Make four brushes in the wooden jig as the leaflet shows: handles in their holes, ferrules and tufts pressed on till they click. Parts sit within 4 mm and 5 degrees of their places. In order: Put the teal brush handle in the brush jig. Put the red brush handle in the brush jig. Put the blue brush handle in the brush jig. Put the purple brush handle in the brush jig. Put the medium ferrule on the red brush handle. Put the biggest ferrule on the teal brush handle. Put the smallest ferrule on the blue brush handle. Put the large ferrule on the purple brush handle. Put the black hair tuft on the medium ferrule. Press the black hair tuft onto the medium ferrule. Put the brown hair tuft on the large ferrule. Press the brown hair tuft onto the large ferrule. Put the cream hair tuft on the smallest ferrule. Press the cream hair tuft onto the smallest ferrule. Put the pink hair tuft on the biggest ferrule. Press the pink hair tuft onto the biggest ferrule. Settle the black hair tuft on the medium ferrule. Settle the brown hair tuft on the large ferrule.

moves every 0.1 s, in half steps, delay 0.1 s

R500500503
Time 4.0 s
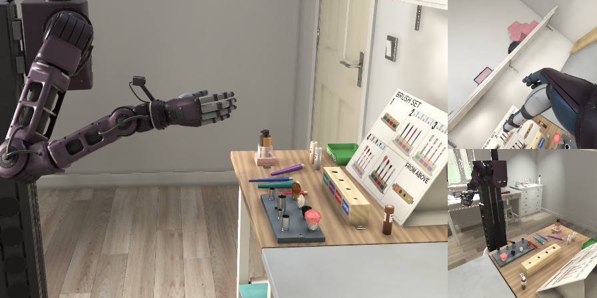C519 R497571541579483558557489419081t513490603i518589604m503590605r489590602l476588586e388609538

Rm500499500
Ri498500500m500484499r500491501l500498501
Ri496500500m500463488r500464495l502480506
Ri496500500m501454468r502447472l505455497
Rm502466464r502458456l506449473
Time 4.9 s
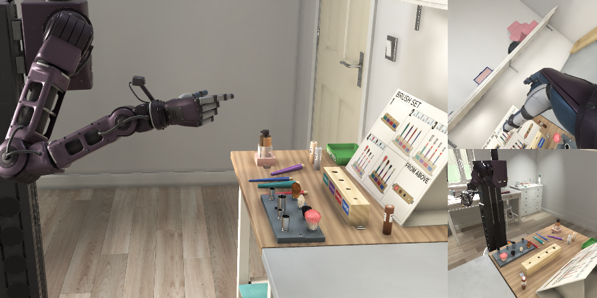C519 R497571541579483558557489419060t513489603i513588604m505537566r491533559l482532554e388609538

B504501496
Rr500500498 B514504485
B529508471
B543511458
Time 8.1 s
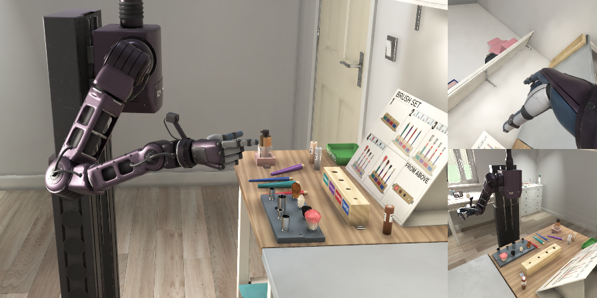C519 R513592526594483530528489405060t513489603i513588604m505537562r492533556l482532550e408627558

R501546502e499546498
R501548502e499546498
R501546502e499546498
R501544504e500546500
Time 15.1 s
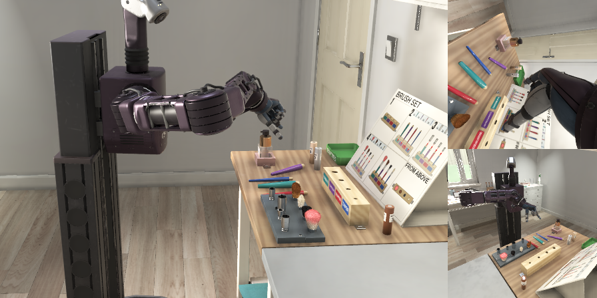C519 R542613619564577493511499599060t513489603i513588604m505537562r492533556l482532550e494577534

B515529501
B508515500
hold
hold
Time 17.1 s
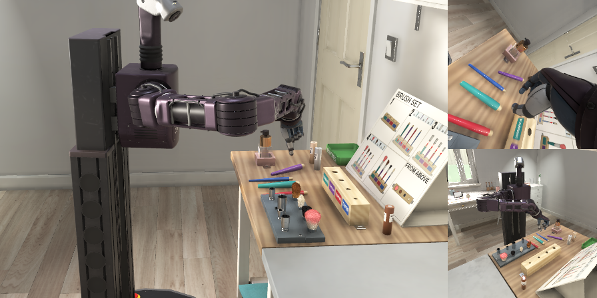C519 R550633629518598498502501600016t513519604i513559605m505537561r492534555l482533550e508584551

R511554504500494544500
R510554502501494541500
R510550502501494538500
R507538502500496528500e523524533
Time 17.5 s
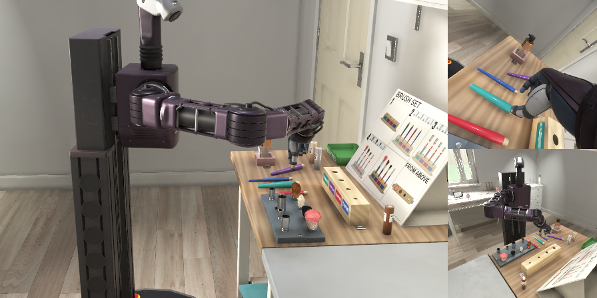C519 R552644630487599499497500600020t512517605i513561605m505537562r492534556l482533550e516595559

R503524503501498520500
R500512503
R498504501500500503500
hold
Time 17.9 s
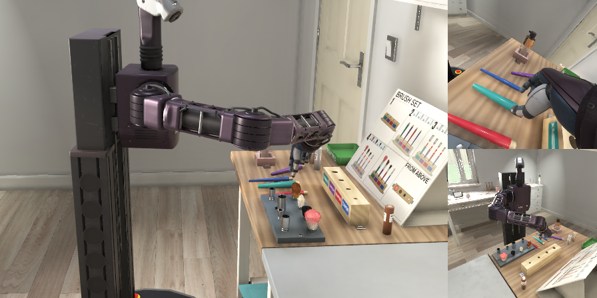C519 R552648630478597500496499600020t512517605i513561605m505537562r492534556l482533550e518597562

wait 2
R500510500
R500524497
R500536497
R499538498
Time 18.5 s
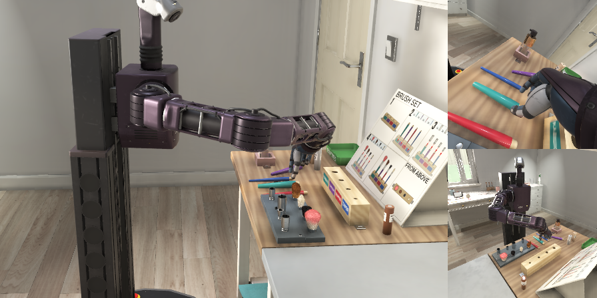C519 R552650629478597499496500600020t512517605i513561605m505537562r492534556l482533550e518598563

R497536500
R498528501
R498516501
R498506501
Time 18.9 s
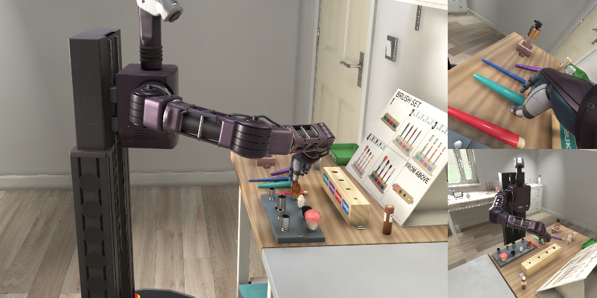C519 R552656629478597499496500600020t512517605i513561605m505537562r492534556l482533550e518602563

hold
Rt500507500i499495500
hold
Rt500506500i500494500
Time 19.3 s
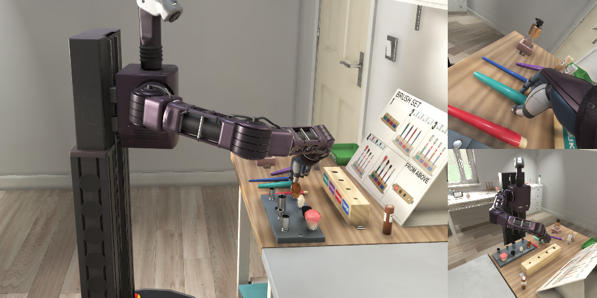C519 R552657629478597499496500600015t512520605i512559606m505537562r492534556l482533550e517602563

Rt500505500i501494500
Rt500504500i501494500
Rt500503499i500496499
Rt501507497i501492497m500500499r500500498l500500499
Rt501512496i501488496m500500497l500500498
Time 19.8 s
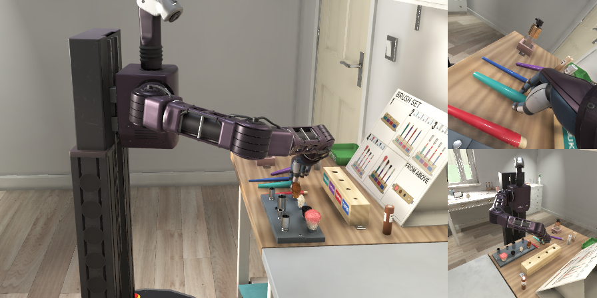C519 R552657629478597499496500600010t512524605i513555606m505537562r492534556l482533550e517602563

R498496504t502513496r500500497l501500498
R498486504t501513497i502489497m500500497l501500498
R500470503m500500497r500500498l501500498
R500448500500498497500t501512497r500500498l500500498e501466494
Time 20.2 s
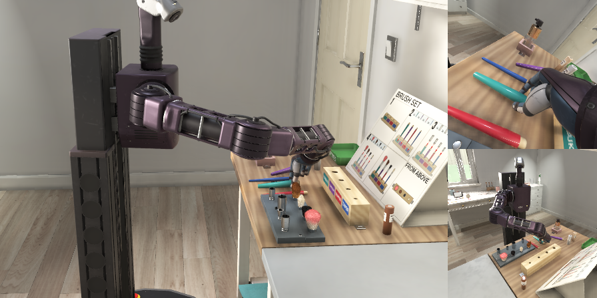C519 R552657629478597499496500600008t513525604i513554605m505537559r492534553l482533548e518602563

R500430500502496490500m500500497r500500498l500500498
R503426500506494479500
R504428499511490470500m500500498r500500498l500500498
R506434498513488463500m500500498r500500498
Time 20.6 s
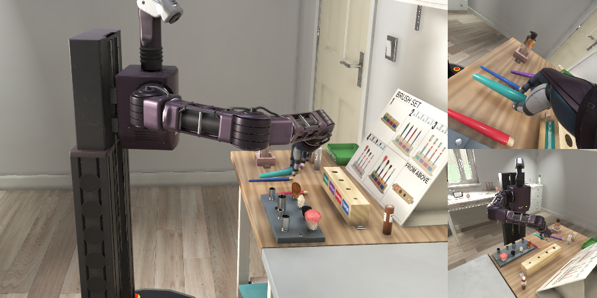C519 R553645629484599501494498600008t513525604i513554606m505537556r492534551l482533546e517595561

R507438496514486460500
R510442497514486460500m500501498r500501498l500501499
R512448498515486462500
R514456498515486462500e480494475
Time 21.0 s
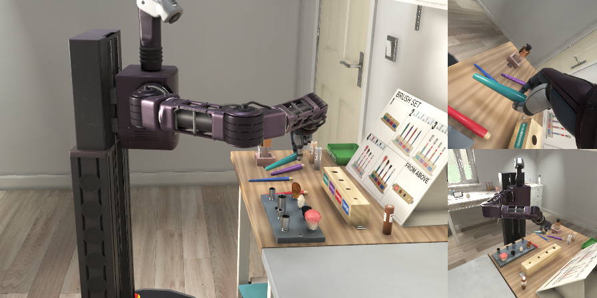C519 R556633628508599509484492598008t513525604i513554606m505538554r492534549l482534544e512592555

R516464497512488461500
R520472496512488461500
R522478495514486460500
R523482494515486462500
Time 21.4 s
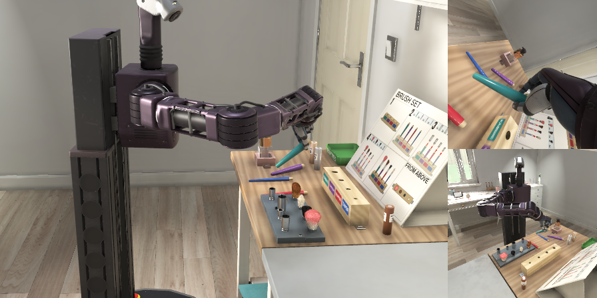C519 R560625628535591521472489595009t513525604i513554606m505538553r492535548l482534544e508593550

R525484495515486462500
R525486495514488460500
R526486497514488460500
R525486495514488460500
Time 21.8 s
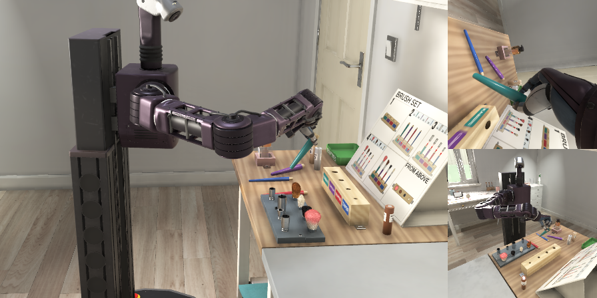C519 R566622627554577533461489591009t513525604i513554606m505538553r492535548l482534544e506598547

R526486497514486460500e489530493
R526486494514486460500e492530496
R527486495514486460500e490534498
R527488495515488462500e494538502
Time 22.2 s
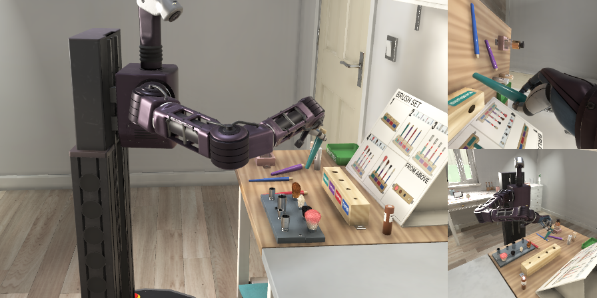C519 R571619626567560543451491587009t513525604i513554606m505538553r492535548l482534544e504602547

R527490495513488463500
R530496496512490467500
R530502496510492471500
R527506498508494478500
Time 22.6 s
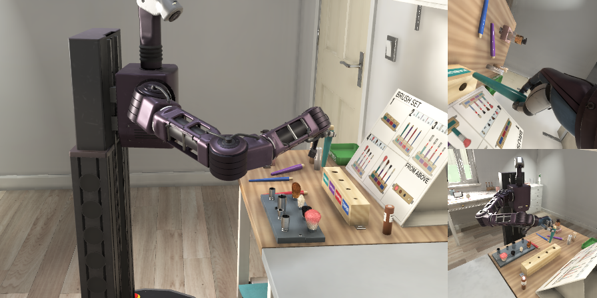C519 R577617625575539553443496582009t513525604i513554606m505538553r492535548l482534544e504609548

R520508499504494483500
R511504501
R504502502502500496500
hold
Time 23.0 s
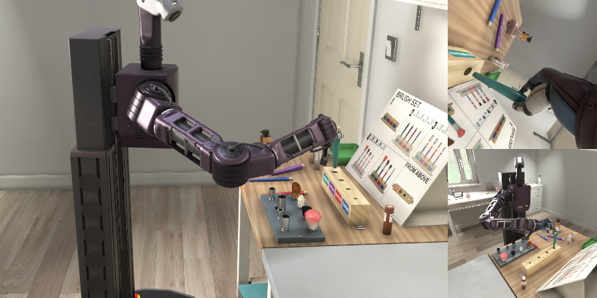C519 R581618624577528558440500580009t513525604i513554606m505538553r492535548l482534544e505614551

hold
hold
hold
R498502501501500502500t502511496i501488496r500501499l500501499
R501508502504498502500
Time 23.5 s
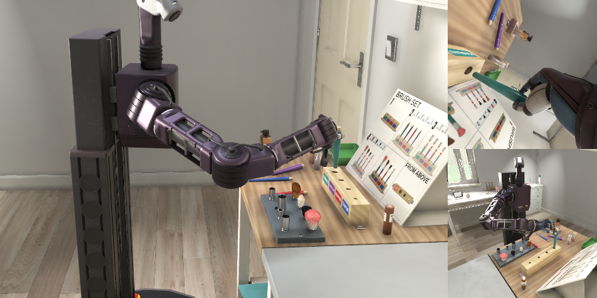C519 R582618624577527557440500580009t513525604i513554606m505538553r492535548l482534544e505614551

R501514502
R501518502
R498526501
R497534503
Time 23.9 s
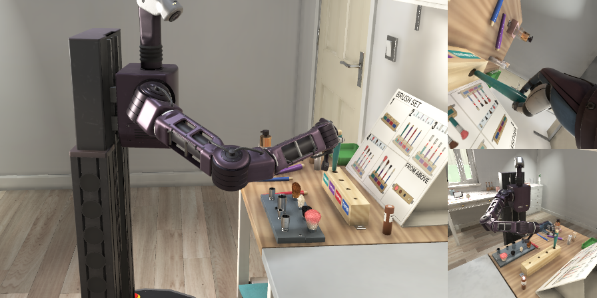C519 R582621624576527559440498580009t514525604i513554605m505538553r492536547l482535543e505616552

R497544503
R500552503e494522505
R500548503
R498534501
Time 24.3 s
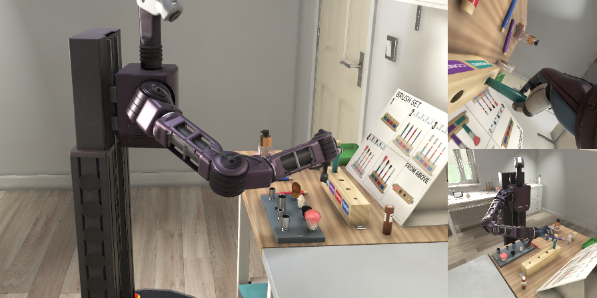C519 R582630624576527559440498580009t513524604i513554605m505538553r492536547l482535543e504621553

R497516503
hold
hold
R498500501
hold
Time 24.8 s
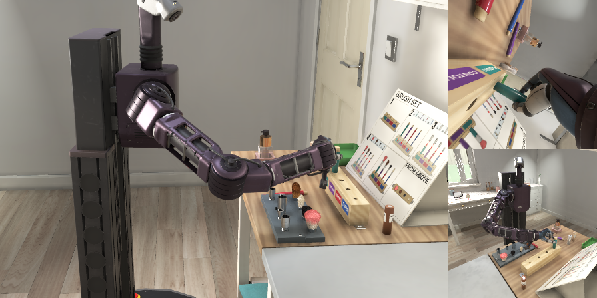C519 R582633624576527559440498580009t513524604i513554605m505538553r492536547l482535543e504623553

Rt501506499i501494499
Rt499500500i500499500
Rt500498500i500502500
Rt500496500i500504500
Ri500504500
Ri500504500m500500501r500500501l500500501
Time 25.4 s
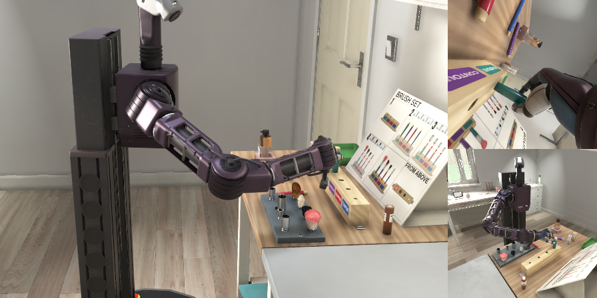C519 R582633624576527559440498580013t513522604i513556605m505538553r492536547l482535543e504623553

Rt500498500m500499504r500500503l500499503
Rm500498506r500499503
R493492498t500497500i500503500m500499506r500499505l501498504
R485484492m500500502l500499502
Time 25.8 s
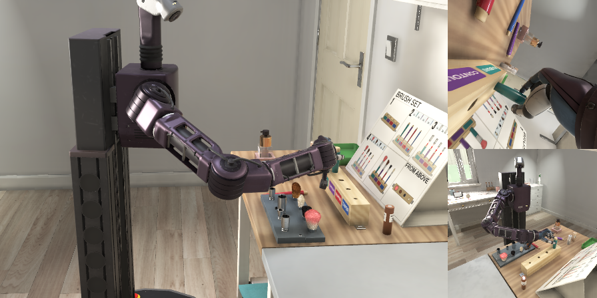C519 R582633624576527559440498580017t513519604i513560605m505537557r492535549l481534545e504623553

R476478486498502507500t500503500i500496499m500500504r500499505l501499504
R470482486494504515500t501509499i501490498m500500501r500500501l500500502
R471490487489508525500t500502500i500498500m500500503r500500502l500500502
R475502492486510533500t500505499i500496499m500501500r499500500l501500500
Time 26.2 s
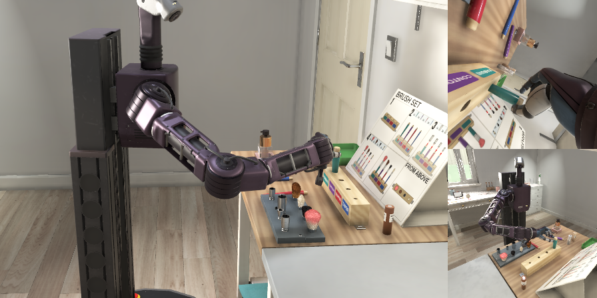C519 R578630622576531557441496581013t513521604i513557605m505536561r492534554l482533549e501620550

R480510498485510538500t499497501i499503501m500500501r500500501l500500501
R482514500485510541500m500500501e508456491
R483514498484512540500
R482512497484512540500
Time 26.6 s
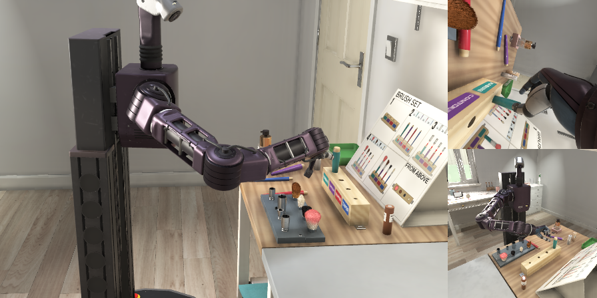C519 R574633620568556547449490586014t512521605i512558605m505536562r492534555l482533550e502610546

R483512498484512540500
R484514500484510540500
R484514500484510540500
R483514498484512540500
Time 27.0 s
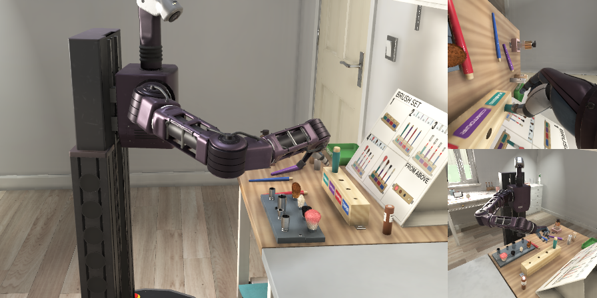C519 R571636619556574537458488590015t512520605i512559605m505536562r492534555l482533550e504606547

R483514498484512540500
R484516500484512540500
R486516499484512540500e521478519
R486516499484512540500e524478522
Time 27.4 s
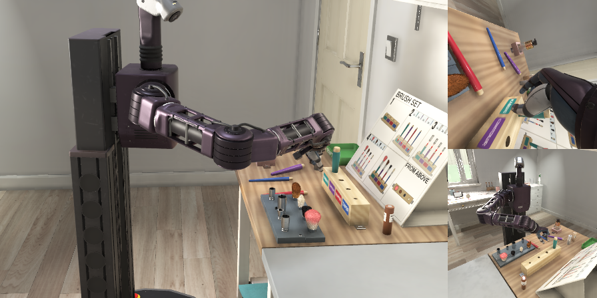C519 R567639618537590525468488594015t512520605i512559605m505536562r492534555l482533550e507602549

R486516499484510540500e522482523
R484516500484510540500
R486516499484512540500
R484516500484512540500
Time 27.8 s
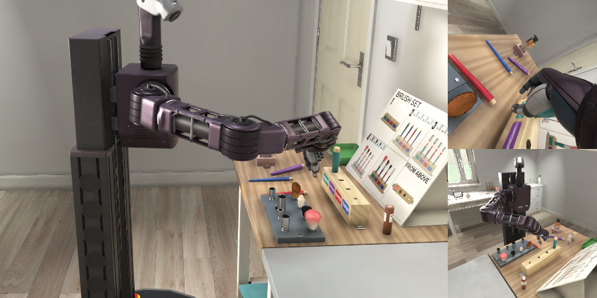C519 R564643617510599511479491597015t512520605i512559605m505536562r492534555l482533550e512599555

R486518499484512540500
R486516499484510537500e523490530
R489514499486508530500e520488527
R490508501489506522500e514486520
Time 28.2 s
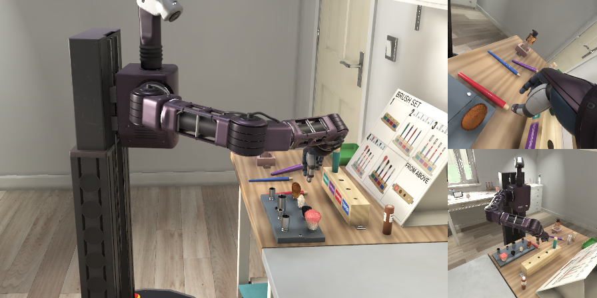C519 R561647616488599502487496599015t512520605i512559605m505536562r492534555l482533550e516598559

R493504501495504512500e510492512
R496502501
hold
R498498501500500500500
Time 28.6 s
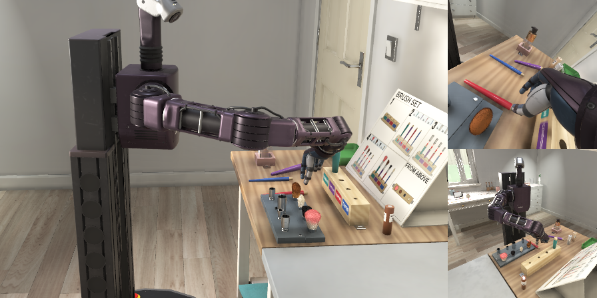C519 R559648616478597498490500599015t512520605i512559605m505536562r492534555l482533550e517596562

hold
R498502501
R500514503
R500528503
R500540503
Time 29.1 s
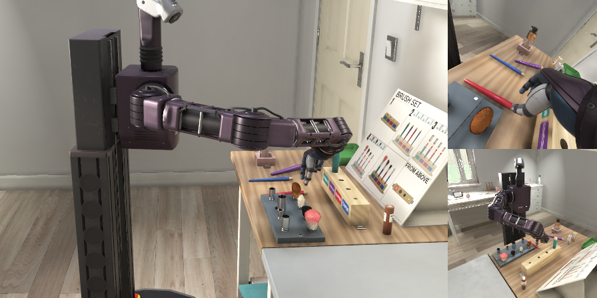C519 R559649616478597498490500599015t512520605i512559605m505536562r492534555l482533550e518597562

R498544501
R498536507
R495524512
R488510517
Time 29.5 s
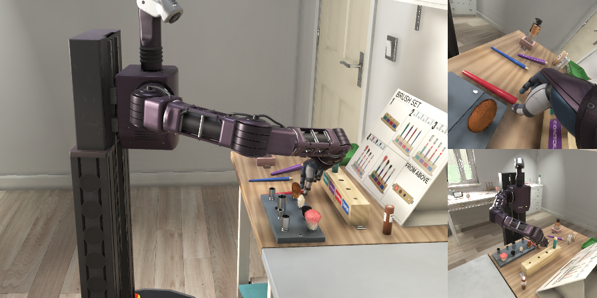C519 R560657616477597498490500599015t512520605i512559605m505536562r492534555l482533550e518601563

R481504518500498500500
R473500512500494500500
R468500506500492500500
R474500501
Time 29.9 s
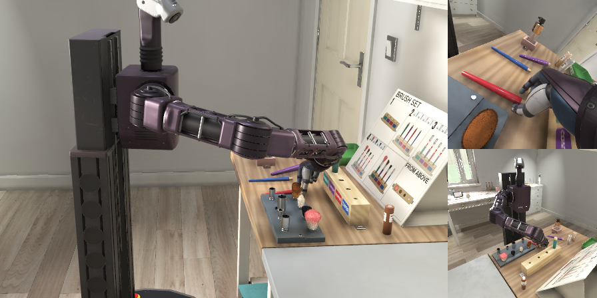C519 R557658619478597498488500599015t512520605i512559605m505536562r492534555l482533550e518602563

Rt501500500
hold
Rt501506500i500495500
hold
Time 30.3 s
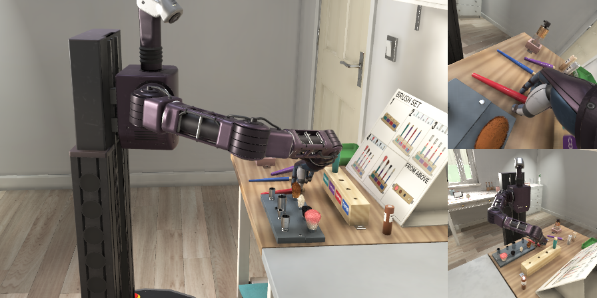C519 R554658619478597497486500599015t512520605i512559605m505536562r492534555l482533550e516602561

Rt500506500i500494500
Rt500506500i501494500
Rt500506500i501494500
Rt500505500
